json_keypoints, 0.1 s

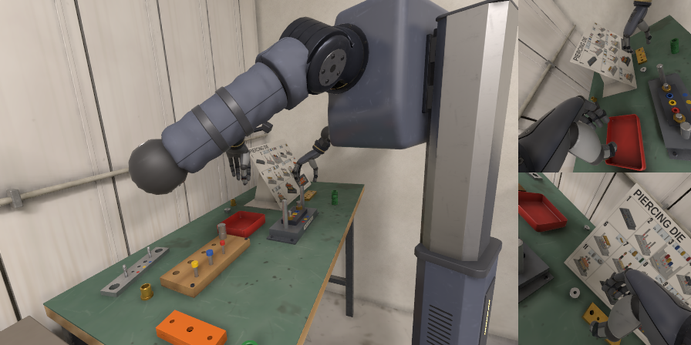R 487 -215 925, 0 0 -100, 82 57 0, 57, tips 15 11 124, 21 83 125, 4 83 125, -12 83 122, -28 86 109. L 429 150 1014, 0 0 -100, -76 65 0, 35, tips 15 -22 125, 21 -72 125, 4 -72 126, -13 -72 121, -28 -75 109. Base. Camera -240 598 1206, 78 -59 -21, -62 -78 -8
{"right": {"points": [487.5, -214.9, 1045.5, 455.3, -236.6, 925.6, 518.6, -192.9, 925.3], "thumb": [15.0, 11.0, 124.5], "index": [20.7, 82.9, 125.2], "middle": [4.2, 83.0, 125.1], "ring": [-12.5, 83.3, 122.0], "little": [-27.9, 85.7, 108.8]}, "left": {"points": [429.4, 150.0, 1134.2, 408.3, 167.9, 1014.2, 450.4, 132.0, 1014.2], "thumb": [15.1, -21.6, 124.5], "index": [21.4, -71.9, 125.2], "middle": [3.8, -72.1, 125.5], "ring": [-12.9, -72.0, 121.1], "little": [-27.8, -74.6, 109.5]}, "base": [0.0, 0.0, 0.000]}

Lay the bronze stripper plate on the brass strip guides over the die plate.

{"right": {"points": [511.0, -252.2, 1025.1, 477.8, -270.9, 905.0, 544.7, -233.6, 905.2], "thumb": [15.0, 11.1, 124.5], "index": [20.8, 82.3, 125.2], "middle": [4.3, 82.8, 125.1], "ring": [-12.5, 83.5, 122.0], "little": [-27.8, 85.8, 108.7]}, "left": {"points": [429.5, 150.1, 1133.7, 408.4, 168.0, 1013.7, 450.5, 132.1, 1013.7], "thumb": [15.1, -21.8, 124.5], "middle": [3.8, -72.4, 125.6], "ring": [-12.9, -72.1, 121.1], "little": [-28.2, -74.9, 109.4]}, "base": [-0.2, 0.0, 0.000]}
